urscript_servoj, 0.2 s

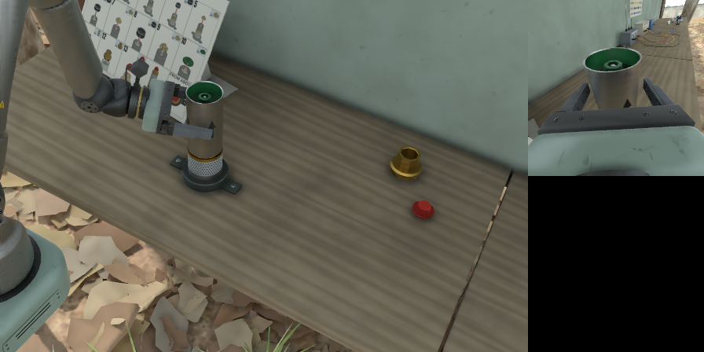R joints -11 31 -3 136 -109 72 -12, 491 -141 170, 49 -85 -20, -86 -50 1, 98. Torso joints 538. Base. Camera -306 -671 967, 63 31 -71, 50 -87 6
servoj([-0.1950, 0.5342, -0.0609, 2.3785, -1.8981, 1.2591, -0.2167])
rq_move(28)
set_torso([0.538])
set_base([0.000, 0.000, 0.0000])

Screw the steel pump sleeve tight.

servoj([-0.1521, 0.4193, -0.0395, 2.3735, -1.8317, 1.0809, -0.3629])
